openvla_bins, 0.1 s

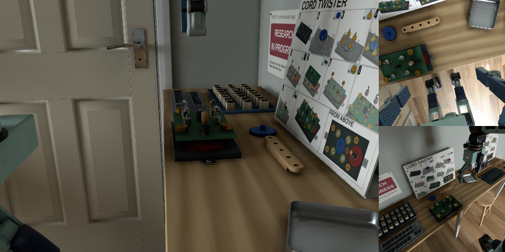R 4 -144 528, 2 95 30, 8 30 -95, 138. Base. Camera 261, -2 -95 -30

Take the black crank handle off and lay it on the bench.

128 128 129 128 130 129 255 128 128 128
